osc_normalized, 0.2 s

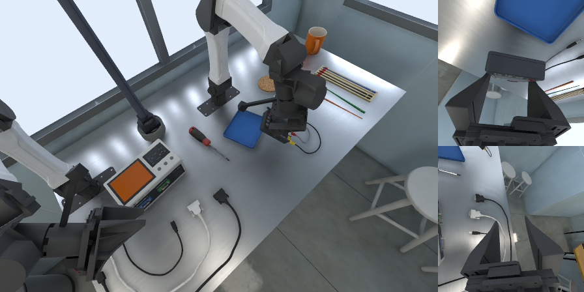R 369 -159 251, 51 71 -49, 71 -2 71, 53. L 358 309 112, 23 18 -96, -54 84 3, 75. Camera 559 -65 676, -42 28 -87, 65 76 -7

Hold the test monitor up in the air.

[0.058, 0.189, -0.002, -0.031, -0.035, 0.197, -0.28, -0.118, 0.033, 0.063, -0.105, -0.008, -0.206, -0.85]
